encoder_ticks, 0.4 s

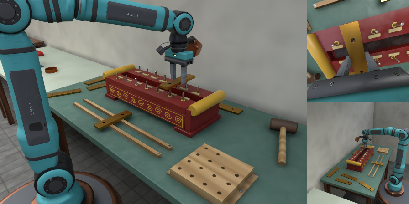R joints 17 -5 108 0 77 -20, 579 -155 930, 0 0 -100, -6 100 0, 43. Camera -94 -809 1280, 57 70 -43, 76 -65 -3
2238,1992,3277,2049,2923,1816,43

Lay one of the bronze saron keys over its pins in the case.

2238,1994,3284,2049,2914,1816,33
